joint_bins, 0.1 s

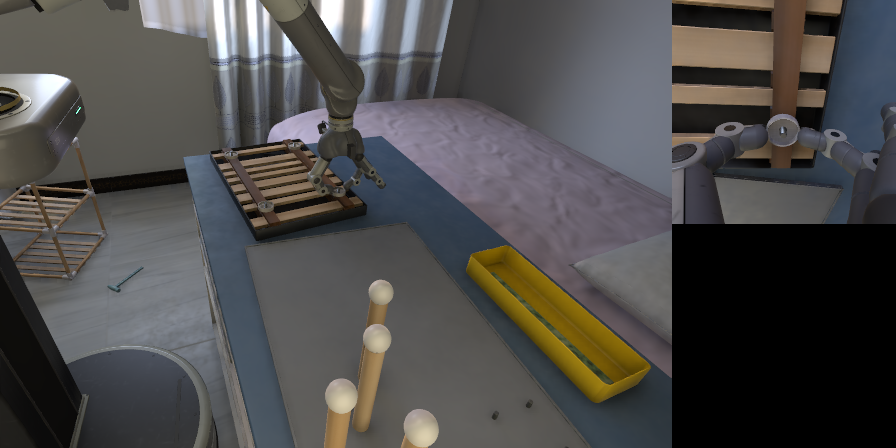R joints -23 63 -6 78 -3 43 -11, 683 206 827, 5 1 -100, 97 22 5, 30, tips 0 -29 158, 30 111 168, 0 25 161, -30 114 166. Torso joints 852. Base. Camera 406 -676 1366, 25 78 -57, 96 -25 7

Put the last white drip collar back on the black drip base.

128 128 128 128 128 128 129 66 128 127 128 128 129 127 128 131 128 128 129 127 128 128 128 128
